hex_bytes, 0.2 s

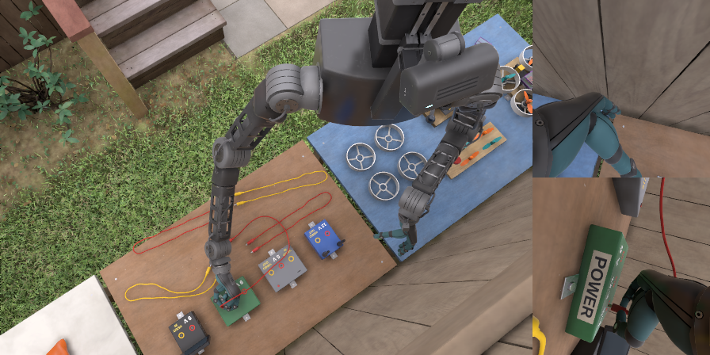R -184 1464 -58, -44 36 -82, 87 -3 -48, 0, tips 18 36 106, 18 56 108, 6 45 63, -10 43 56. L 398 1356 157, -57 78 -26, -79 -44 42, 96, tips 15 12 123, 21 -106 124, 4 -106 125, -13 -107 122. Base. Camera 1530, -2 96 28, 100 2 0

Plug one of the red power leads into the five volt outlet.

8297FE803800800800FFF800800800800800800800800800800800800800800800800800800000800800800800800800800800800800800800800800800
